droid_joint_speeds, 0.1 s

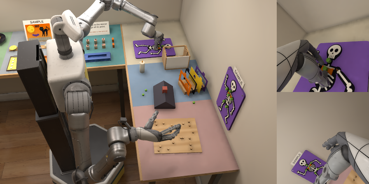R joints -9 26 54 144 -122 60 -93, 434 -403 295, 84 54 3, 54 -84 0, 104, tips 9 -10 133, 25 112 135, 7 113 135, -11 113 131. L joints 75 73 -87 93 -129 65 -90, 672 423 23, 5 5 -100, -78 -62 -7, 9, tips 17 -33 123, 18 -67 125, 7 -47 74, -11 -44 66. Torso joints 633. Base. Camera 148 -1020 1233, 16 64 -75, 97 -25 0

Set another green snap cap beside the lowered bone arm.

[0.00, 0.00, 0.00, 0.00, 0.00, 0.00, 0.00, 0.00, 0.000, 0.000, 0.000, 0.000, 0.000, 0.000, 0.000, 0.000, 0.000, 0.000, 0.000, 0.000, 0.20, 0.14, 0.09, 0.14, 0.18, 0.12, -0.20, 0.79, -0.003, 0.020, 0.004, -0.003, -0.024, -0.001, 0.000, 0.000, 0.017, 0.000, 0.000, 0.000, 0.000, 0.000, 0.000, 0.00]
